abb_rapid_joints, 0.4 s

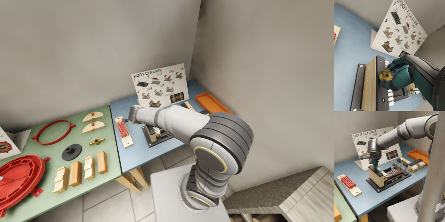R joints -52 1 -16 122 -44 47 89, 416 151 141, -1 1 -100, 90 -43 -1, 23, tips 12 21 104, 20 57 105, 5 56 105. Torso joints 506. Base. Camera 16 140 658, 66 -16 -74, -23 -97 0
MoveAbsJ [-51.9,0.5,-16.4,122.0,-44.4,47.5,89.2], vmax, fine, tool0;
g_MoveTo 22.9;
Set_thumb [11.9,21.0,104.3];
Set_index [19.7,57.4,105.2];
Set_middle [5.2,55.6,104.8];
Set_torso [506.3];
Set_base [0.0,0.0,0.0];

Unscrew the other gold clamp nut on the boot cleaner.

MoveAbsJ [-66.9,-9.7,-44.0,129.8,-14.9,20.9,10.6], vmax, fine, tool0;
g_MoveTo 8.3;
Set_thumb [14.0,39.3,99.3];
Set_index [18.7,48.4,102.9];
Set_middle [5.2,48.7,102.7];
Set_base [-0.1,0.1,0.0];
